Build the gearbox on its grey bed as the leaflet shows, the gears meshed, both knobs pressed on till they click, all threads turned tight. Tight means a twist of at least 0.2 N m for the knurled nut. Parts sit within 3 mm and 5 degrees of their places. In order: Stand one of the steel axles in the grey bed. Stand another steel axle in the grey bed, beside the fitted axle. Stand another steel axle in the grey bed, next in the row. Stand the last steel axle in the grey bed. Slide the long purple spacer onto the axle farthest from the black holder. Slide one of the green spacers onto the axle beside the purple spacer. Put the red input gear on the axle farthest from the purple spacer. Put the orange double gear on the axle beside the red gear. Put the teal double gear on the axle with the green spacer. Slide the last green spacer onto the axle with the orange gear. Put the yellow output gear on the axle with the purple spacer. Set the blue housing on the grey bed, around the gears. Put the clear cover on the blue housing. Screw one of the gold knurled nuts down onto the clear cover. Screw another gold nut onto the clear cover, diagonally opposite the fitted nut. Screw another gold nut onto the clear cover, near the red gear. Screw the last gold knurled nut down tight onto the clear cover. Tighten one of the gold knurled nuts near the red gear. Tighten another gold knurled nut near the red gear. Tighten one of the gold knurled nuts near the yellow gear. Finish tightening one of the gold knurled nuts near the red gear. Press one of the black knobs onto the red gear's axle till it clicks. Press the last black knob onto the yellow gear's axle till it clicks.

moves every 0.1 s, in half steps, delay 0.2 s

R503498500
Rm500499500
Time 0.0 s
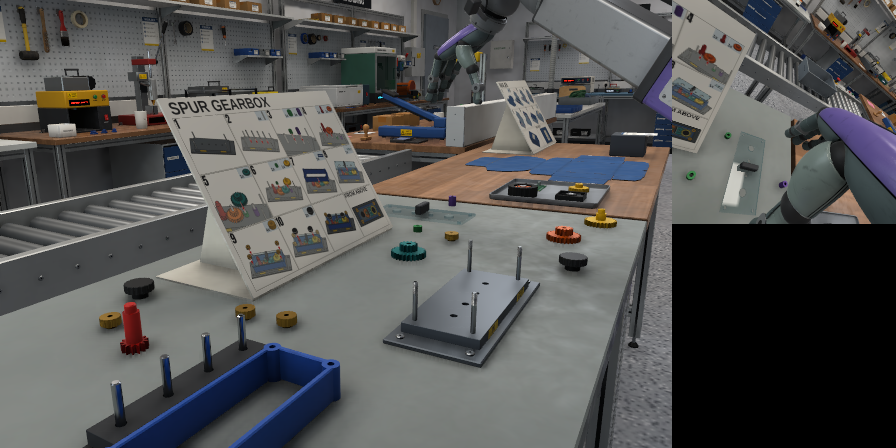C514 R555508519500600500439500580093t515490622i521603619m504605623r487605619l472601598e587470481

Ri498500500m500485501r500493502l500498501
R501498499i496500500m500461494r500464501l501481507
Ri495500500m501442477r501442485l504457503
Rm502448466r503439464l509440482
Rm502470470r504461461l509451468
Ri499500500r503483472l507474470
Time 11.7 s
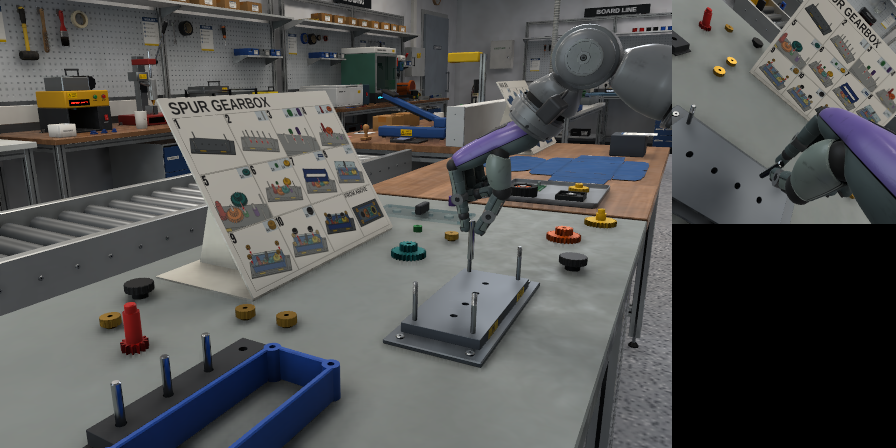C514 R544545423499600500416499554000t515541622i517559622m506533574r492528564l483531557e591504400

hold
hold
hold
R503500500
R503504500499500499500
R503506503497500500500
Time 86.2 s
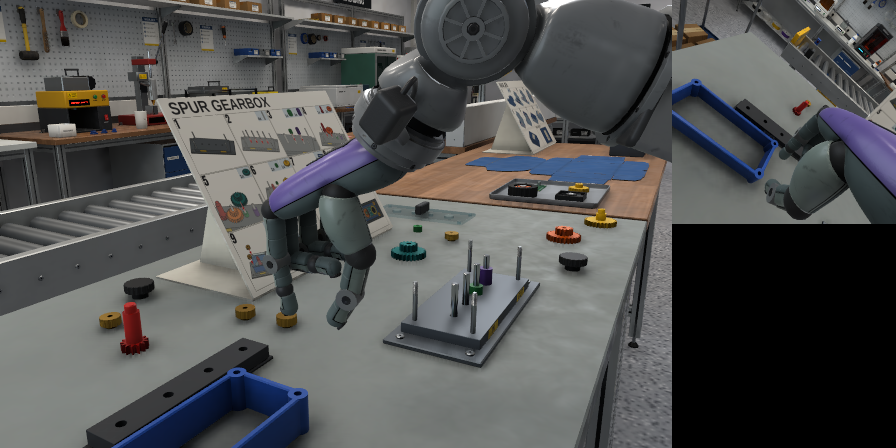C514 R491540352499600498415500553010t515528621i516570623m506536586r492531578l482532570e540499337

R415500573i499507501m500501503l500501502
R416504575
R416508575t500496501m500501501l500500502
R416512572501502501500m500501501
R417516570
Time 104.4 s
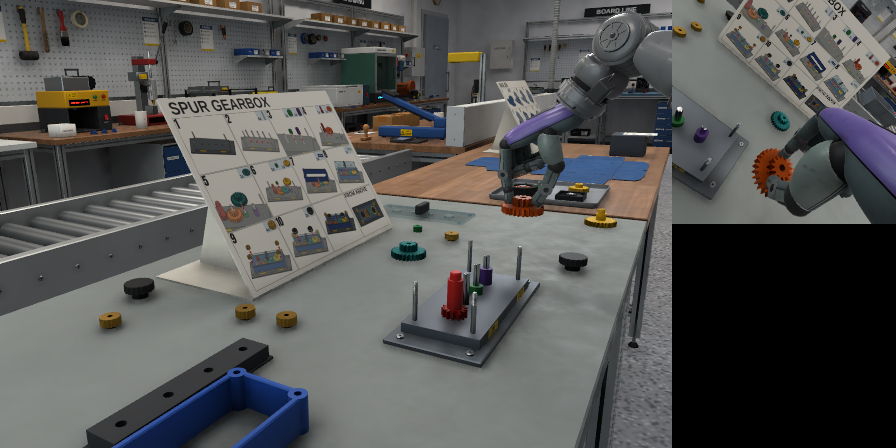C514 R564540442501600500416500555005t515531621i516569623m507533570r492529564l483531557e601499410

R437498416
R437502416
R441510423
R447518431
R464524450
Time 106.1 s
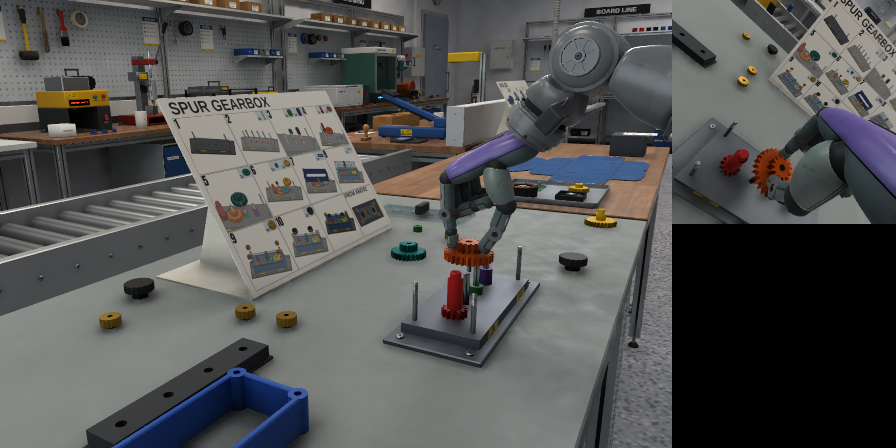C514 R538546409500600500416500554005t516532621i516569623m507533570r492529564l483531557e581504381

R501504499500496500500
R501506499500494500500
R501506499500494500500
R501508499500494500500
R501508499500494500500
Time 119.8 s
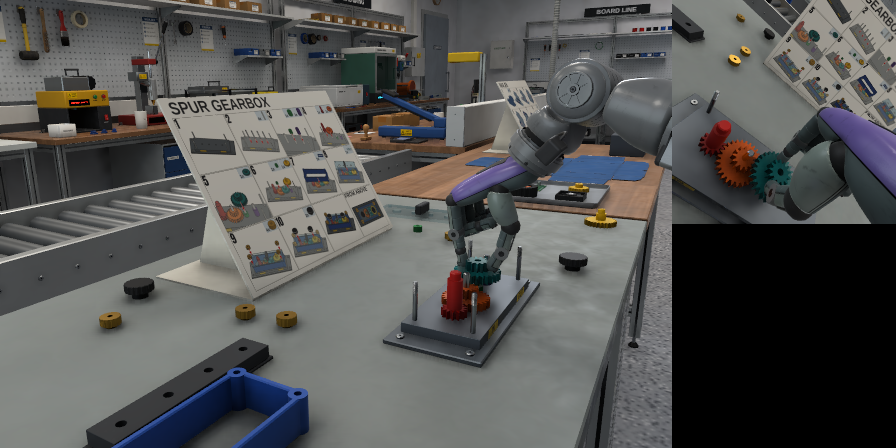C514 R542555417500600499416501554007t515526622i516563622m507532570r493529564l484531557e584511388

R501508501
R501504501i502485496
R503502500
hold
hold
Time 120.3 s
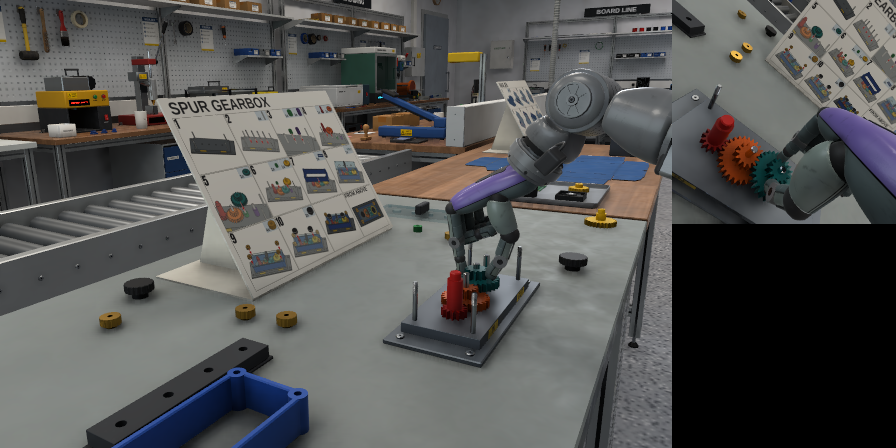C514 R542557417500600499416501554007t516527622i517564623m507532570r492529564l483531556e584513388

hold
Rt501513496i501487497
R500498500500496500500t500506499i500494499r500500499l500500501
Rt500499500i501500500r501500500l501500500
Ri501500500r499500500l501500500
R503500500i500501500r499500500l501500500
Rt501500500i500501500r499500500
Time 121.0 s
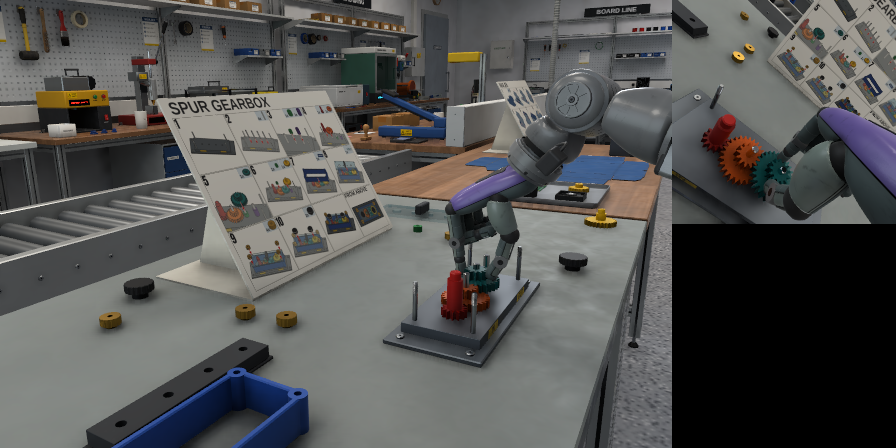C514 R542557417501600499415501553008t516526622i516565623m507532570r492529564l483531557e584513388

Rt500499500i500502500
Rt500494500i500507500m500500503r500500502l500500502
Rt499493500i499509500r500500503l499500505
Rm500502510r500502509l499501510
Rt500498500i499504500m500501507l500500506
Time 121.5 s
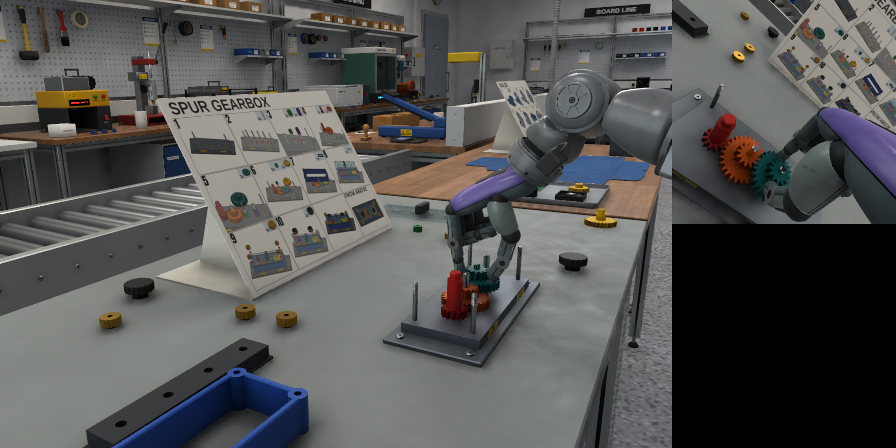C514 R542557417501600499415501553012t516523622i517568623m507532570r492529565l483531557e584514388

R503490500m500502507r499501506l501500506
R503476500t499502500i499501500m500503509r499501505l500501506
R502464516500502500500t499506500i499497500l500502506
R500460538500504500500i500496500
R498462567500506500500i500495500l500501502
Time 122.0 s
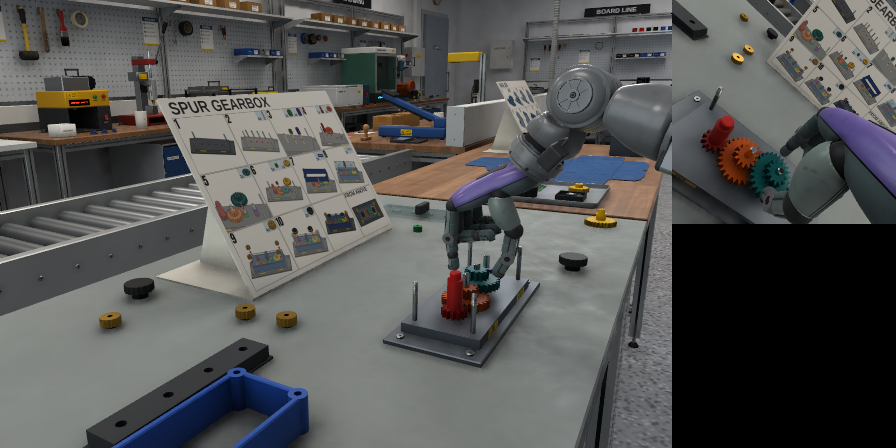C514 R542555417500600500415501553022t516519622i515576623m507534581r491530576l483531567e584512388

R497470593500508500500t500501500
R499482609500510500500t500504499i500495499m500500499r500500499l501500500
R499488612501510501500t501500500i500499500m499500500l500500501
R498494613501512501500i500499500
R496498612501512501500t501505499i501495499m500499499r500499498l500500499
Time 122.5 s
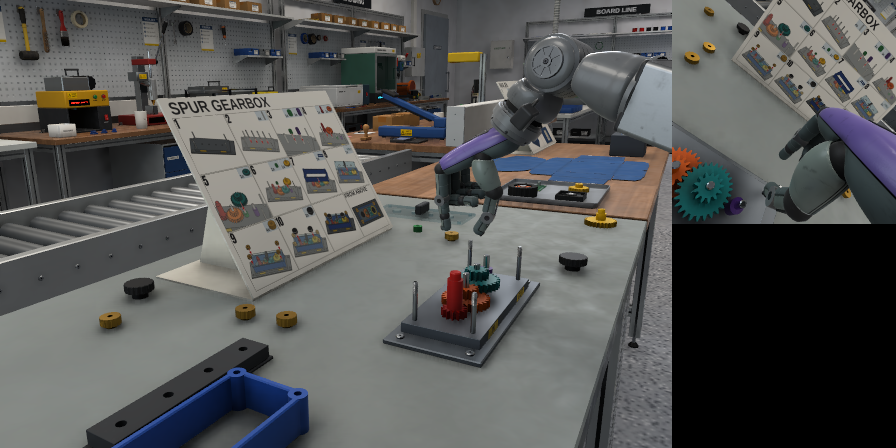C514 R541547437501600499418501558014t515524622i515570623m507536586r491531578l482532570e581504405

R496500612501512501500t500501500i500501500m500500501r500500499l500500501
R498502613503514500500t500502500i500499500m501500500
R499506615503514500500t500506498i500495499m500499497r500499497l501500499
R498510613503514500500t501512496i502487497m500498496r500499496l502499496
R498514610501512501500t500499501i500503501m500500501r500500501l500501501
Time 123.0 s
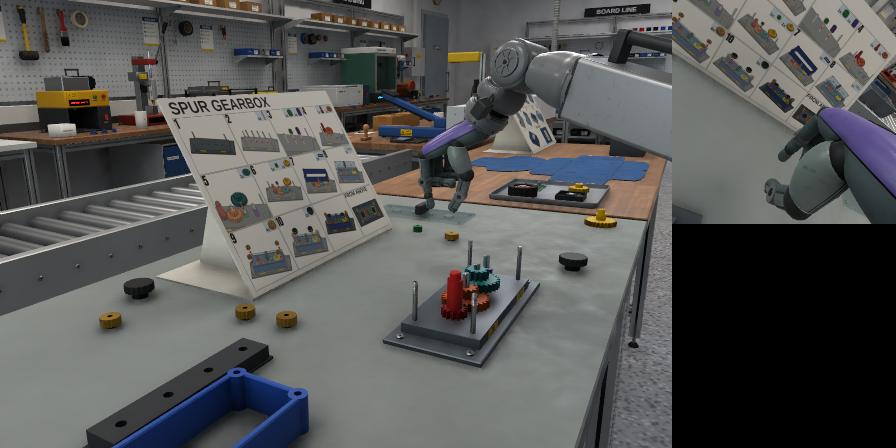C514 R540547467500600499425501566010t516527621i516568623m506536587r491531578l482532570e576503432

R496520609501512501500t500500501i500503501m500501501r500500501l500501501
R499526606503512500500t499492503i498510502m500502503r500501502l500501503
R499532598503510500500t499495501i499504500
R498536575
R500538547503504503500
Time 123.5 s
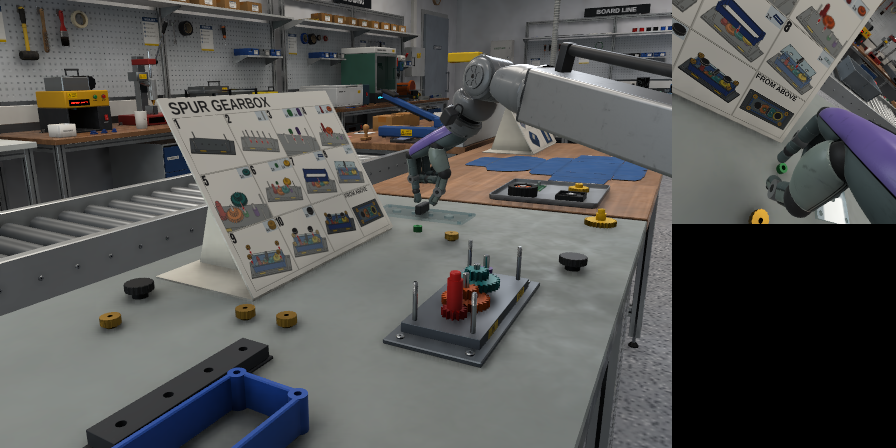C514 R539551497501600499433501574006t516531621i516566623m506536586r491531578l482532569e572506458

R501528520
R502512504503502500500
hold
hold
R501500499
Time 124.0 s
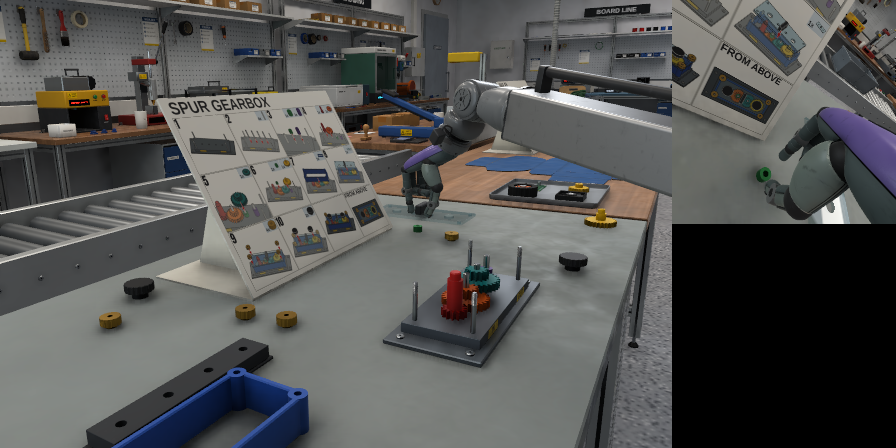C514 R539559509500600500436500577012t515526622i515569623m506537587r491532578l482532570e571513468

R500514500
R500526500
R500530497
R501524499t500502500i500502500
R501514499t500505500i500499500
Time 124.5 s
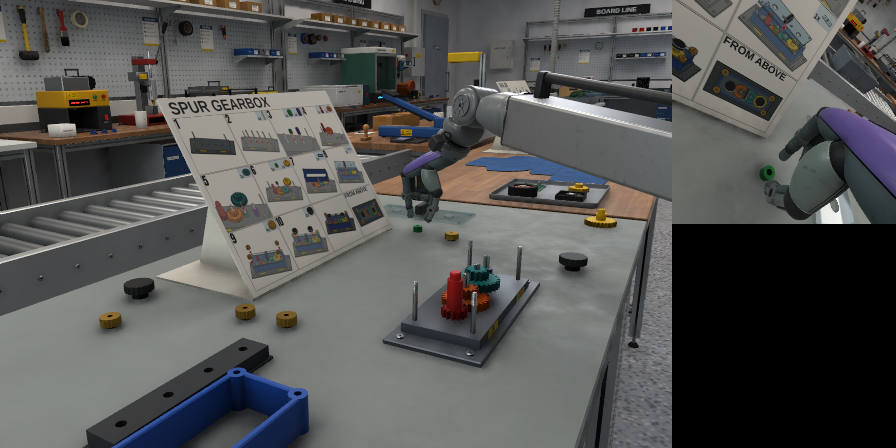C514 R538563509500600500436500577012t515526622i515569623m506537587r491532578l482532570e571516467

R501508499
Rt500504500
Rt500504500i500499500
Ri500499500
Rt500504500i500499500
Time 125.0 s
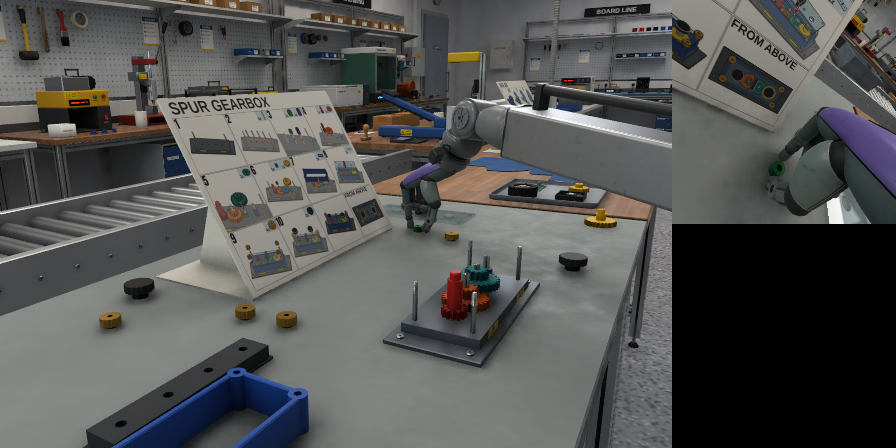C514 R538567508500600501436500577007t515531622i515568623m506537587r491532578l482532570e571520467

Rt500504500i500498500
hold
Rt500503500i500498500
Rt500503500i500497500
Rt500499500i500501500
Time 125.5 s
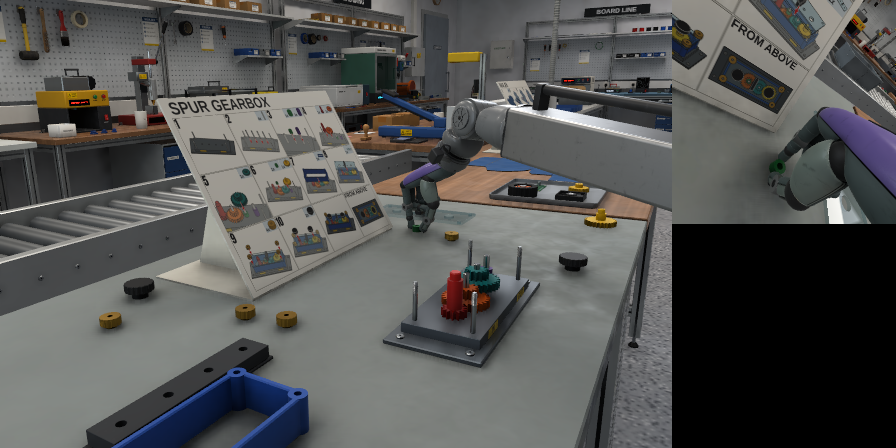C514 R538567508500600501436500577001t515536622i515566623m506537587r491532578l482532570e571520467

Rt500504498i500496499m500499499r500499498
Rt501508496i501491498m500498496r500499496l501499497
R503490500t501511496i502489498l502499496
R501478496m500498496r500499496
R501456479499498501500m500498496r500499496l502500496
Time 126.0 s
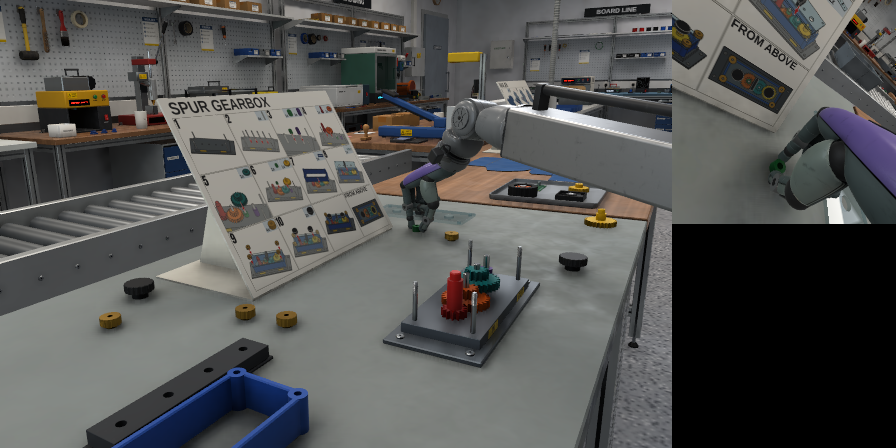C514 R538567508500600501436500577000t515538621i515565622m506536586r491531577l482532569e571520467

R500438456499496501500i501490498m500498496r500499496l501499496
R502438428500494500500i501489498m500499496r500499496l501499496
R501448408500492500500m500499496r500499496l501499496
R502458398500492500500m500499496r500499496
R502466395499490499500t501510496m500499496r500499496l500500498
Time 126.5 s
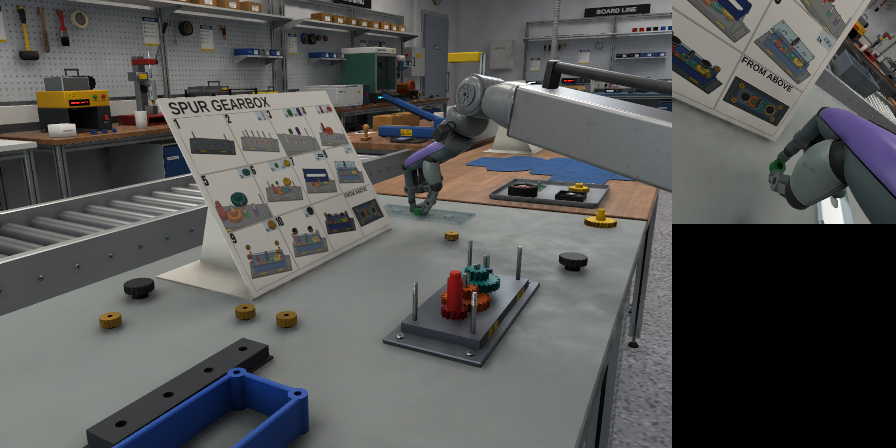C514 R538556500500600500434500575000t516538621i515565623m506533580r492530572l483530562e572510459

R501472391499490499500t501511496i501491498m500499496r500499496l500501498
R501476391500490500500m500499496r500500496
R501480388499490501500
R502484390497488500500m500500497r500500497l500501499
R501486391499488499500
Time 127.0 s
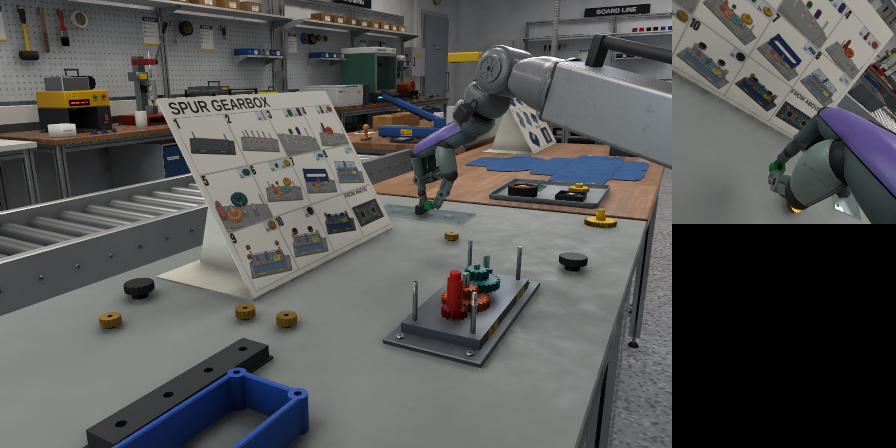C514 R538547472500600501428499569000t515537622i516564622m507532574r492528567l483530558e574503434

R501490391499490499500
R501492388497490500500m500501498r500501497
R501494388497490500500
R502498390497490500500
R501504391500490500500
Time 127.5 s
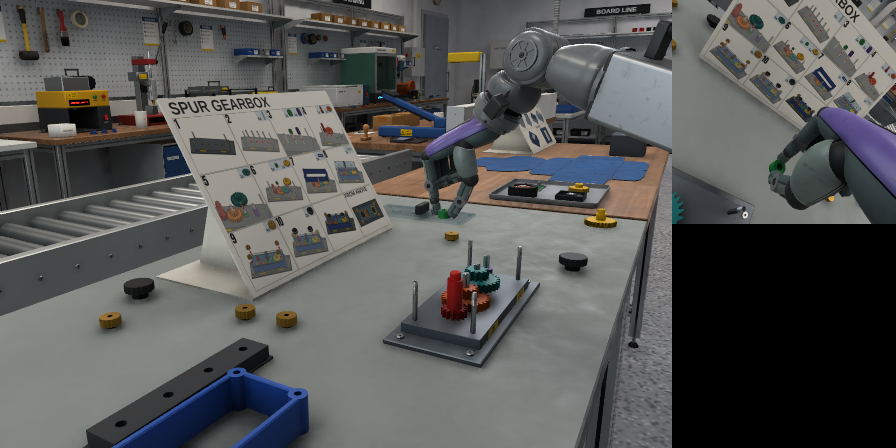C514 R538544442500600501421500562000t515537622i516564622m507532571r492528565l483531556e577502409

R501512394500492500500
R501518405497494500500
R501522432497494500500
R502526460
R502518483
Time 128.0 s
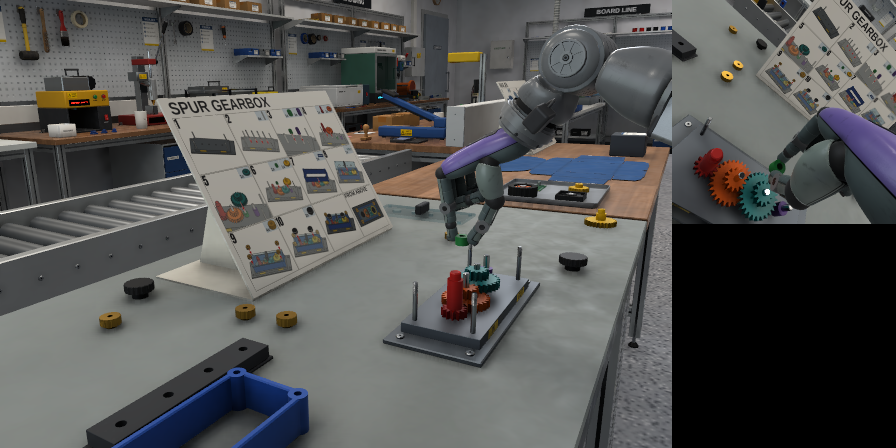C514 R538546414500600501417499556000t515537622i516564622m507533570r492529563l483531556e580505385

hold
R501498499
hold
hold
R501502501499500501500
R501506501499500504500
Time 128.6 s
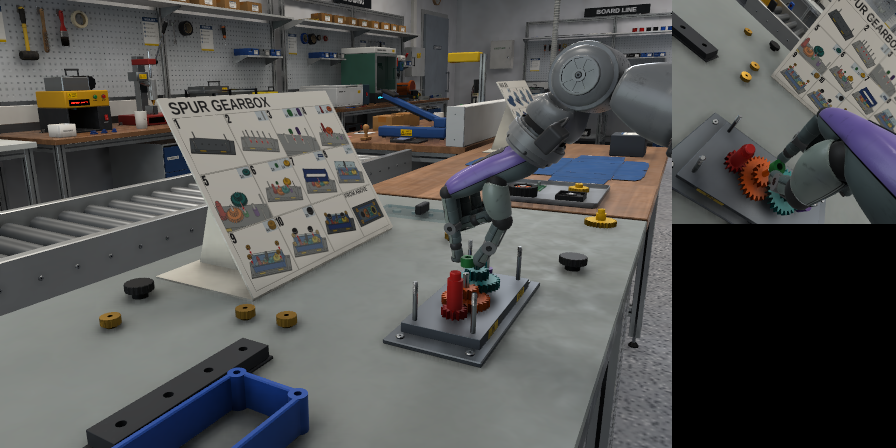C514 R538550408500600500416500555000t515537622i516564622m507533570r492529563l483531556e581508380

R503508500
R503508500
R503506500
R503504500
R501502501
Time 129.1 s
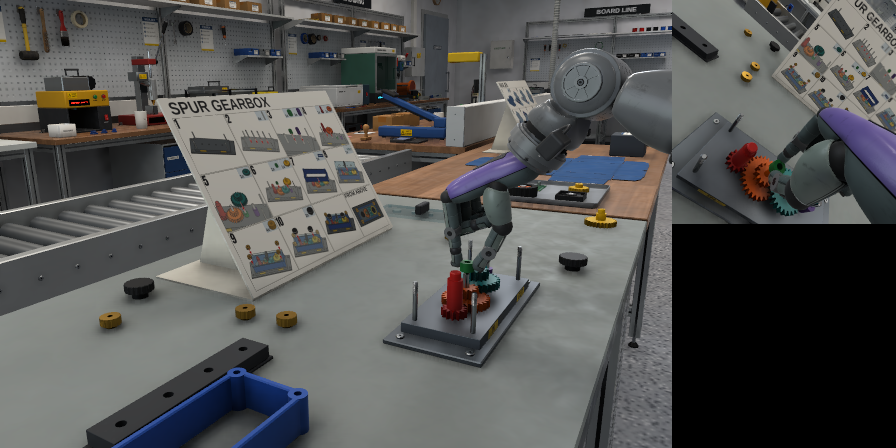C514 R538552408498600500416499555000t515537622i516564622m507533570r492529563l483531556e582510380

R501504501
R503506500
R503508500
R500510500
R500510500
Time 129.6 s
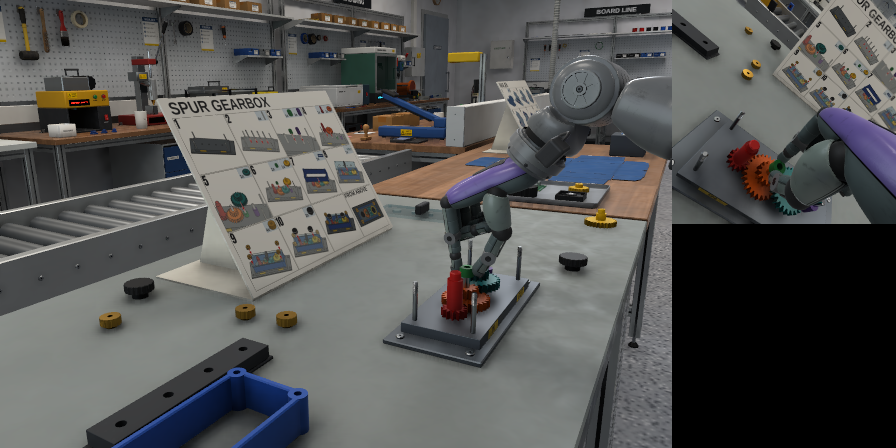C514 R538553408498600500416499555000t515537622i516564622m507533570r492529563l483531556e582511380

R503510500
R503508500
R503504500
hold
hold
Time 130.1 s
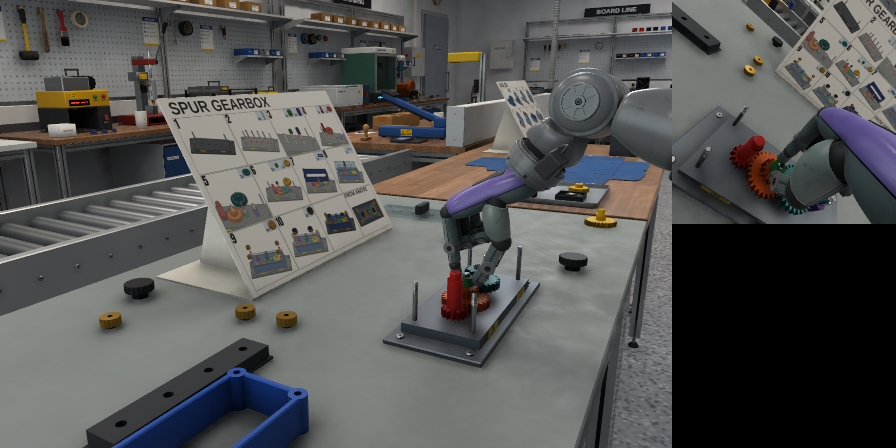C514 R538556408498600500416499555000t515537622i516564622m507533570r492529563l483531556e582514380

R503500500500498500500t502508497i501493499r500500499
R501500501500496500500t500503499i500498500r500500499
R501498501t500499500i500501500r499500500l499500500
Rr499500500l500500499
Rt500499500i500501500r500500499l501500500
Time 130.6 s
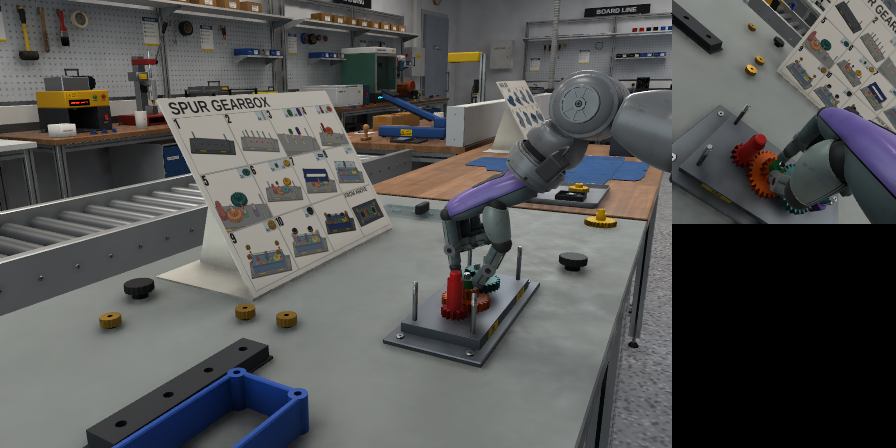C514 R538557408498600500415499553000t516537622i516564622m507533570r492529564l483531556e582514381

Ri500501500r501500500l501500500
Rt500497500i500503500m500500501r500500501l500500501
Rt500491500i500507500m500500503r500500503l500500505
Ri500505500m500501510r499501506l500499507
Ri500502500m500501506l501499508
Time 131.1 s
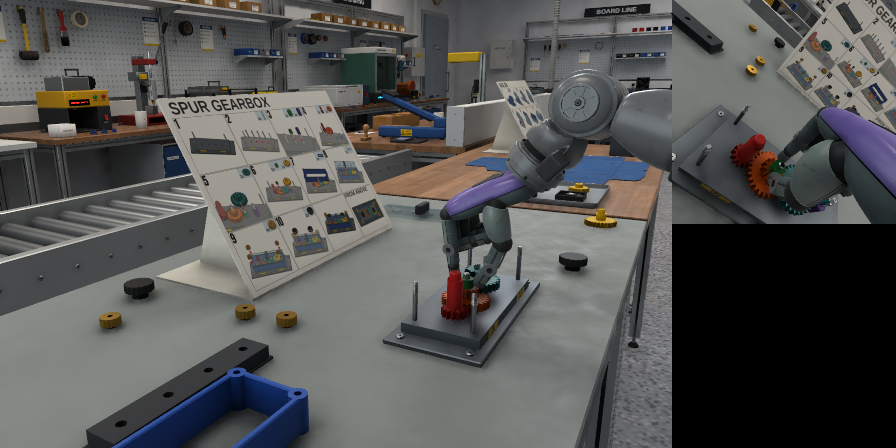C514 R538557409498600500415499553000t516535622i515566623m507533570r492529564l483531556e582514381

R501496499m500502510r500499506l500500505
R503488500i500498500m500502507r500500506l500501504
R507478504t500498500i499500500m500502507
R519466521r499502505l500502506
R535458539m499501503
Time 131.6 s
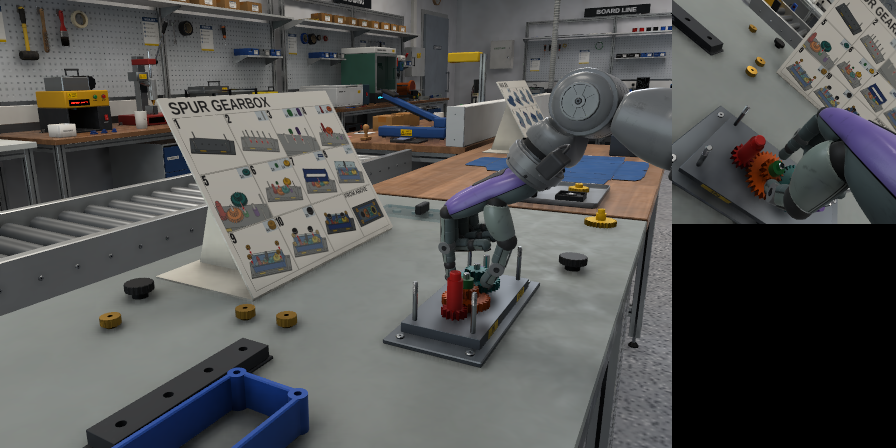C514 R538556408498600500415499553011t515526622i516570623m507534582r492529573l482531564e582513381

R553462561l500501504
R566470576
R573478583
R573484583
R573486583
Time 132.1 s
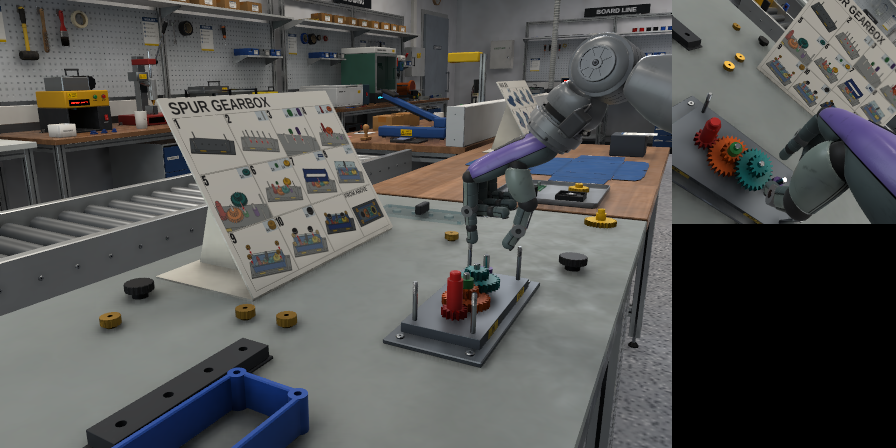C514 R548547421498600499415499553013t515525622i515570623m506536587r491531579l482532570e590506391

R575488584
R575492584
R575496584
R573496585501502499500
R573498583
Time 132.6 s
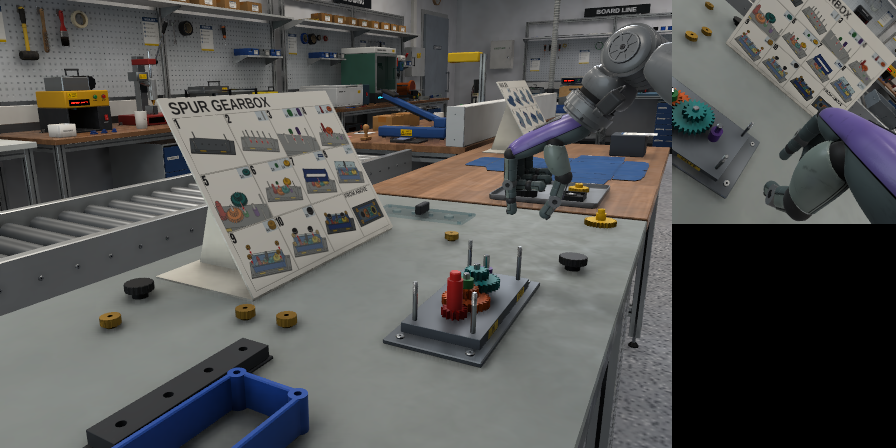C514 R568544443498600499415499553014t515525622i515570623m506536587r491531579l482532570e605503411

R573498583
R573500583
R575502584
R573504583
R573504583500502497500
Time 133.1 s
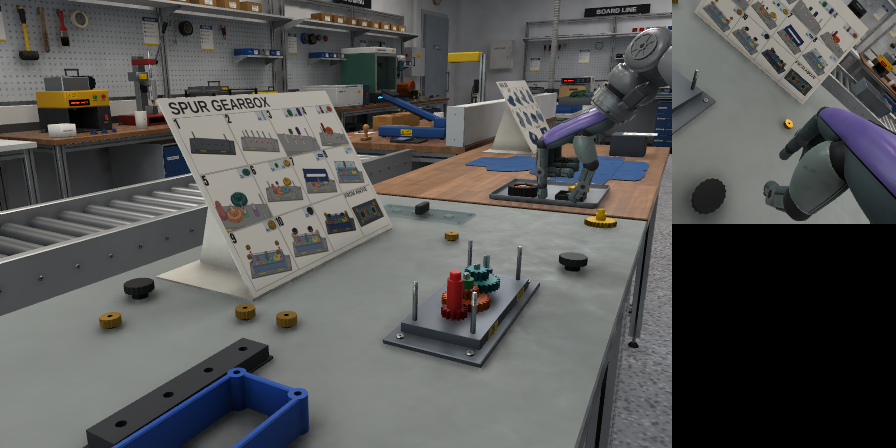C514 R588544466498600499415499553014t515525622i515570623m506536587r491531579l482532570e620502432

R573506583
R573508583
R573510583
R573514583
R572518578
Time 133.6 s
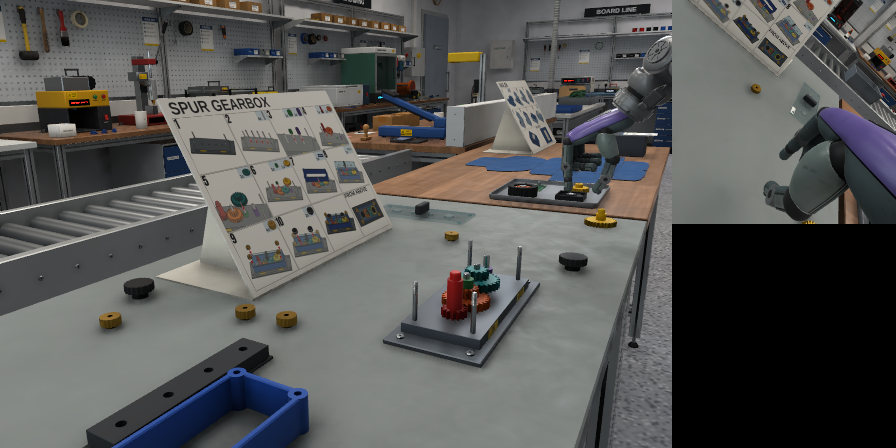C514 R607545489499600499416500554014t515525622i515570623m506536587r491531579l482532570e636502453

R567524574
R557528565
R540530545503500497500
R525530526
R510516510
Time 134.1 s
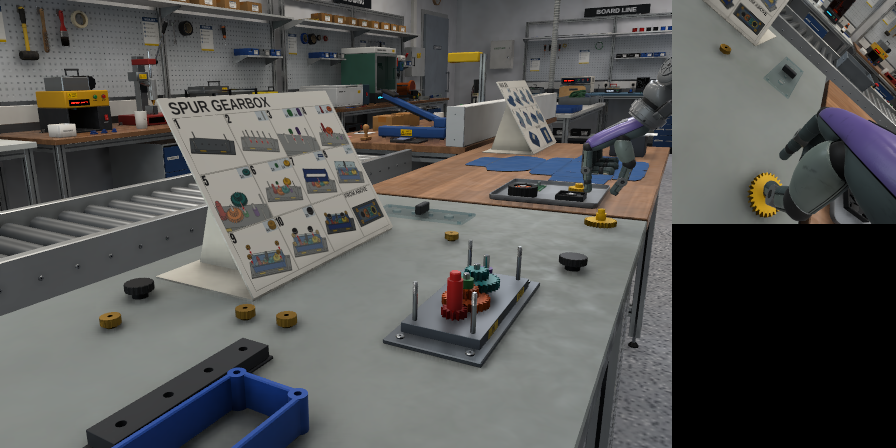C514 R625551510499600499416500554014t515525622i515570623m506536587r491531579l482532570e651507474

R503504500
hold
hold
hold
hold
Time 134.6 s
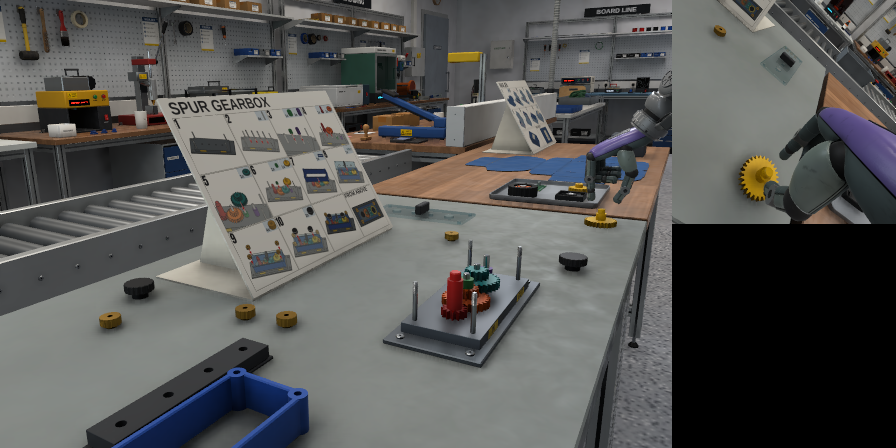C514 R629556513500600500416500554014t515525622i515570623m506536587r491531579l482532570e654510477

R499498499
hold
R499498499
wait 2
R500500497
R500514497
R500530500
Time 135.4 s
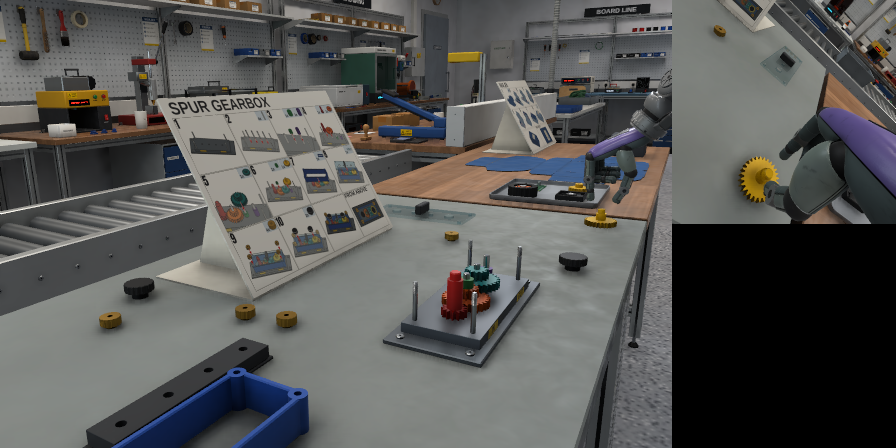C514 R628556513500600500416500554014t515525622i515570623m506536587r491531579l482532570e653510477

R500534500
R501528499t499502500i500498500
R500518497t500505500i501495500
R501508499i501494499
R501502499t500504500i501494499
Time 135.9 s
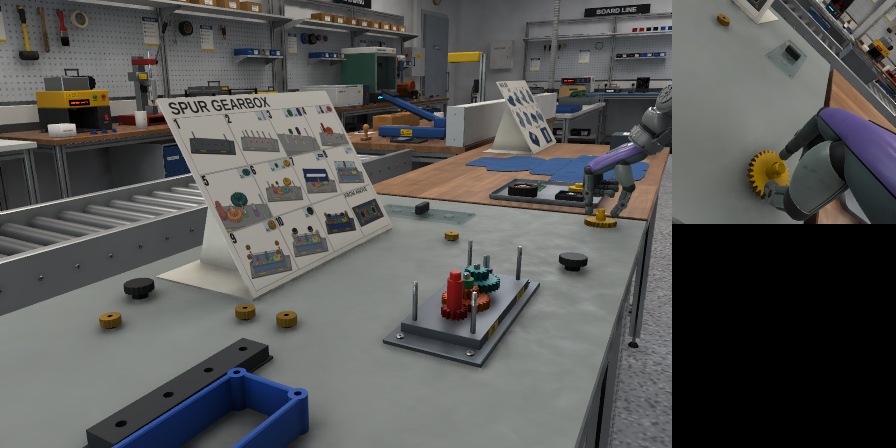C514 R628563513500600500416500554012t515526622i515570623m506536587r491531579l482532570e653516477

Rt500504500
Rt500504500i500501500
Rt500504500
Rt500504500
Rt499504500i499502501
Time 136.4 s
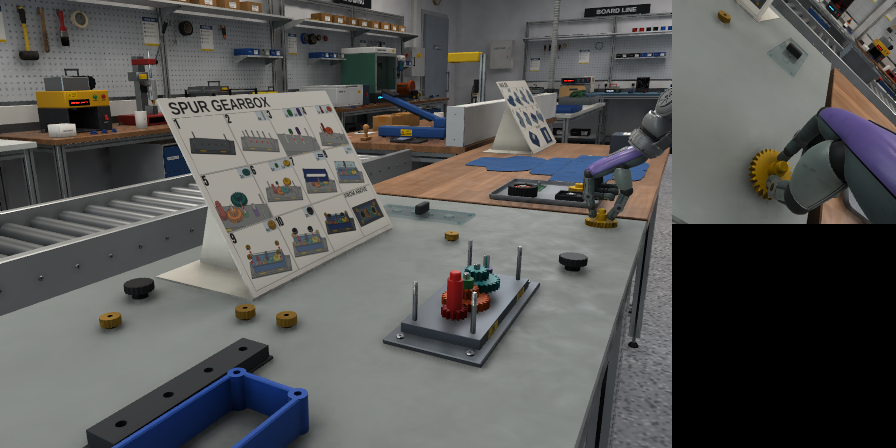C514 R629564513500600500416500554003t515532622i516564622m506536587r491531579l482532570e654518477

Rt499504500i499503501
Rt500503499i500501500r500500499
Rt501510497i501492499m501499497r500499497l501500498
Rt502515494i502484497m501498496r500499496l501499496
R497494497m501498496r500499496
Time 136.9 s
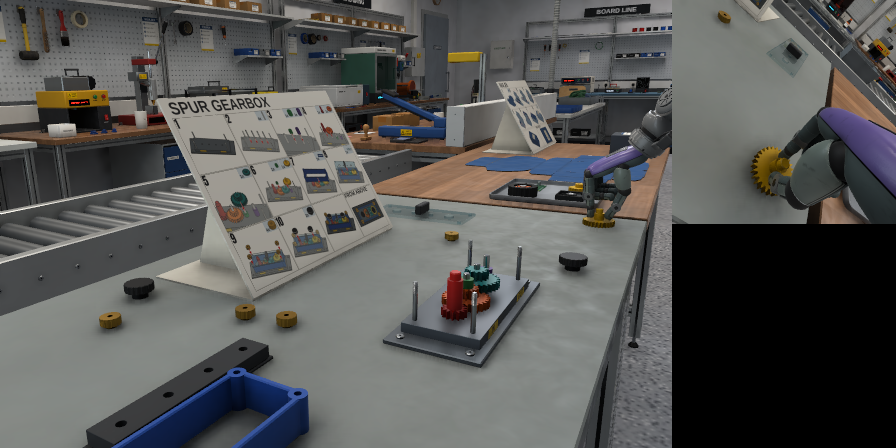C514 R629564513500600500416500554000t515537622i515567623m506536587r491531579l482532570e654517477

R493472490t501515494i502485496m500498496r500499496l501499496
R485450481t502516494i502487497m500498496r500499496l501500496
R466442460m500498496r500499496l501500496
R447444439i502486497m500499496r500499496l501500496
R435454426t502515494m500499496r500499496l501500496
